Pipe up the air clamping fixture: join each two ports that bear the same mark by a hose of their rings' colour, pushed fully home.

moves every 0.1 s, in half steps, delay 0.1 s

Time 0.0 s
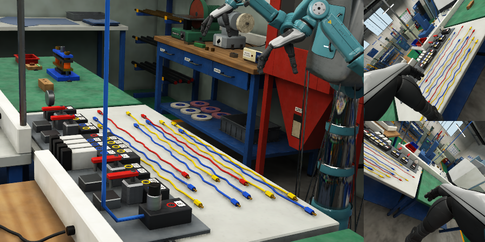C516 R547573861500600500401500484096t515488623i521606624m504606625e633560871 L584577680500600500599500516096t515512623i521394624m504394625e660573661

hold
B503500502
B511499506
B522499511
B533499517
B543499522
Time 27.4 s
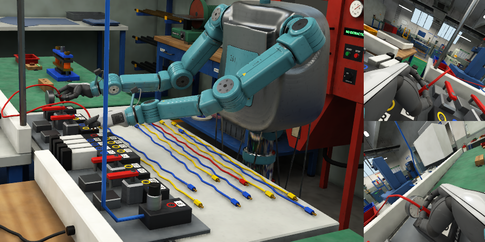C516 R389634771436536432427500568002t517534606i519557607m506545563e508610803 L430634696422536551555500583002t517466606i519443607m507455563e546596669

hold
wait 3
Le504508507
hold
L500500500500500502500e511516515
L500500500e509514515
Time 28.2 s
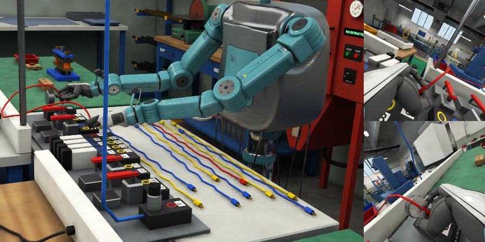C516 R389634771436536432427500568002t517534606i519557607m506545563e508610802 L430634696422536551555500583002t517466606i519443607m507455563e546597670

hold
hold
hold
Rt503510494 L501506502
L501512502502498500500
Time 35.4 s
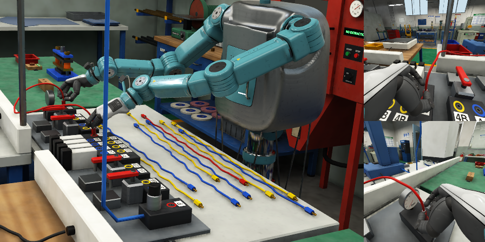C516 R393637773456577453427500568010t518529607i518564608m506543572e499602809 L434636693446577535554500584009t518470606i518436608m507457573e538584666

hold
hold
R499498498t500505500i501495500 L498502501t500495500i501505500
R497498497 L495502505
Ri501495500 L495502505
Rt500502500i501494500 Li500505500
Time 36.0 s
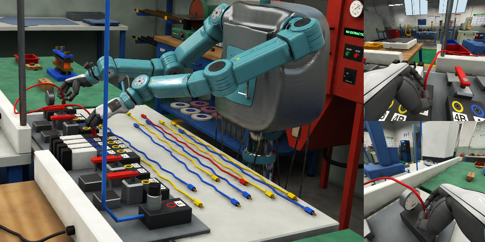C516 R392636773456577453427500568003t518533607i518560608m506543574e499602808 L433636694446576535554500584003t518467606i519440608m507457574e537583667

Ri500495500 Lt500499500i500505500
Rt500502500i500494500 Lt500498500i500505500
Rt500503500i501495499 Lt500497500i501505500
Rt500503500i501494499 Lt500497500i501505500
Rt500504499i500499499 L502500499t500497500i501505499
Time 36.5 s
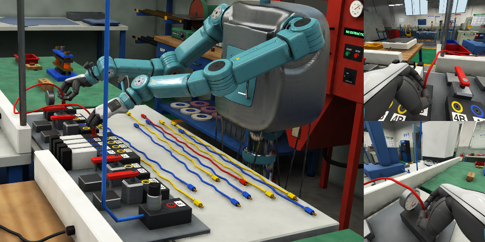C516 R392636773456576453427500568000t518536607i519554609m506543574e499602808 L433636694446576535554500584000t518464607i519446608m507457574e537583668

R501502502t500500499i500498499 Lt500496499i500501499
R503506505t501508495i502491494m500500499 L505506497t500492496i501508495m500500499
R503510505t501513492i503486491m500500497 L505510497t501487492i502513491m500500497
R501514502t501514492i502486490 L505516497t501486491i503515490
R501520502t501516490i501484489m500500497 L502522499t502484490i504517489m500500497
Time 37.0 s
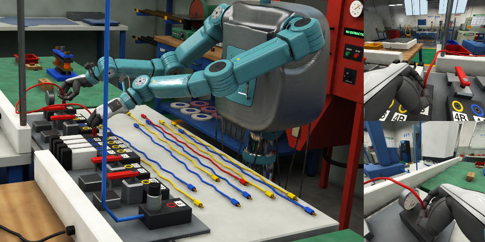C516 R393637774455576453427500568000t519536606i520553608m506543572e499602809 L434636694446576535554500584000t518463606i519446608m507457572e538584667

R502526500t501517490i503483489m500500497 L500526498t502482489i504519487m500500497
R502530500m500500497 L500530498t502480488i504520486m500500497
R500534500t501518490i503483489m500500497 L501532496t503478486i505522484m500500497
R500536500i504482489m500500497 L501534496t503476485i506523483m500500497
R502536500i504482489 L501534494i505523484m500500497
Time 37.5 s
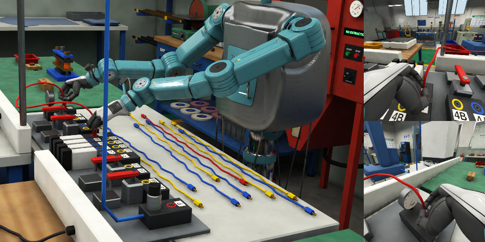C516 R392638774454575453427499568000t519537605i519553607m507543568e499602808 L434638694445576536555500584000t519463603i519447606m507457567e538584669

R502536500t501519489i504482488m500501498 L501534494m500500497
Ri504481488 Li505523485
Rt501520489m500501499 Lm500499498
Ri504480487
Rt501521488m500500499 Lm500499499
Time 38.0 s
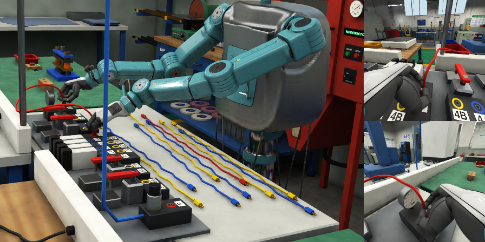C516 R392639774455575453427499568000t519537605i519553607m507544565e499602807 L434639694445576536555500584000t519462603i519447606m507456564e538585670

Ri504480486 Lm500499499
R504526501t501521487i504479486 L503524495
R504518501t502522487 L503518497
R502510500t502522486i505478485 L500510498
R500504498t502523486i505478484m500500499 L500504498
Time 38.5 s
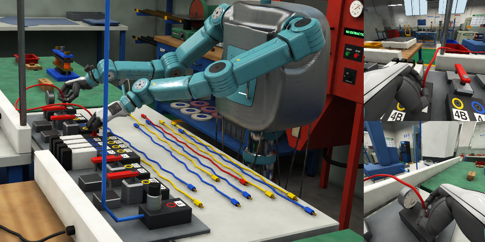C516 R392639774455576453427499568000t519537605i519553607m507544564e499602807 L434639694446576535554500584000t519462604i519447606m507455562e538585670

R500498498t502523485 L500500500
Rt502524484i505477483 L500500500
Ri506477482 Li505524482
Rm500501499
Rt503524483
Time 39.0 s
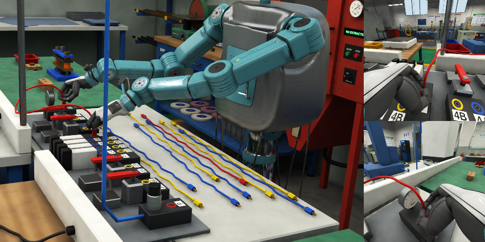C516 R392638774456576453427500568000t519537606i519553608m507544563e499602808 L434638694446576535554500584000t518462605i519447607m507455562e538585669

hold
hold
hold
Rt502524483 Li505523482
Rt501517490i504485488m500500502 Lt501484490i503515489m500501503
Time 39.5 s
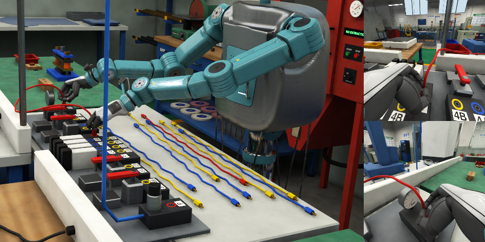C516 R392638774456576453427500568000t519537606i519553608m507545562e499602808 L434638694446576535554500584000t518462605i519447607m507455562e538585669

Rt499501498i500501497m500498506 Lt500498498i500499497m500502507
Rt498490501i498514500m500497508 Lt499509501i498487500m499500508
Rt498487502i498516501m500499508 Lt499512503i498485501m499499507
Rt499486502i498514501 Lt499514504i498486502m500500502
Rt499494500i499505500m500501504 Lt499507501i499494501m500500502
